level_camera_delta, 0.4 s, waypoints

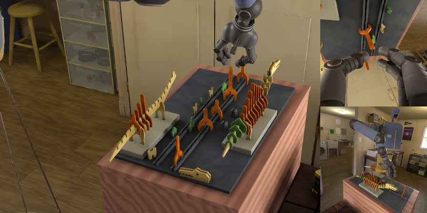R 202 759 1483, -9 88 47, -88 -29 37, 20, tips 0 -22 177, 15 20 178, -15 20 178. Base. Camera 927, -3 53 85, 100 5 0

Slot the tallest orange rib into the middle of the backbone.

R501593501500499500499t500500500i500500500m500500500 B500500500
